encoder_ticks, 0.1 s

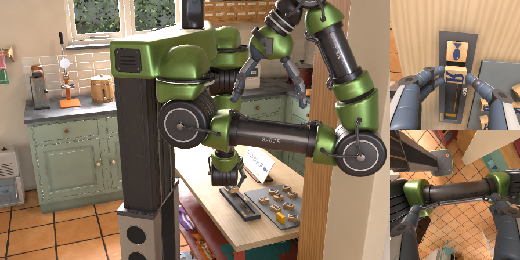R joints -1 78 129 -1 113 1, 263 -215 1559, 0 0 -100, 100 0 0, 126, tips 0 -75 146, 12 74 147, -12 74 147. L joints 104 3 90 37 -80 108, 40 647 886, -2 -1 -100, 83 56 -2, 37, tips 0 27 145, 12 -27 146, -12 -26 146. Torso joints 760. Base. Camera 342 -1084 1791, -26 91 -33, 96 27 -1
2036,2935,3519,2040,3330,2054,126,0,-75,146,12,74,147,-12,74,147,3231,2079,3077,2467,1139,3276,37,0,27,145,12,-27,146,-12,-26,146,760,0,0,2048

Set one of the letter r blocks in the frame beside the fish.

2036,2935,3519,2040,3330,2054,126,0,-75,146,12,74,147,-12,74,147,3231,2082,3062,2469,1150,3267,21,0,13,141,12,-15,143,-12,-14,143,760,0,0,2048
